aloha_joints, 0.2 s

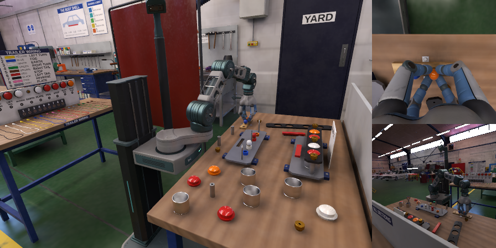R joints -39 -36 37 78 0 65 30, 306 552 38, 0 0 -100, 71 71 0, 18, tips 0 -18 156, 18 0 156, 0 18 157, -18 0 156. Torso joints 540. Base. Camera 642 -802 524, -48 80 -35, 87 49 -7
[-0.681, -0.637, 0.652, 1.356, 0.006, 1.134, 0.530, 0.11, 0.000, -0.018, 0.156, 0.018, 0.000, 0.156, 0.000, 0.018, 0.157, -0.018, 0.000, 0.156, 0.540, 0.000, 0.000, 0.000]

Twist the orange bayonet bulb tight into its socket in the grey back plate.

[-0.683, -0.634, 0.646, 1.351, 0.006, 1.146, 0.529, 0.02, 0.000, -0.002, 0.147, -0.008, 0.000, 0.140, 0.000, -0.008, 0.140, 0.007, 0.000, 0.140, 0.540, 0.000, 0.000, 0.000]
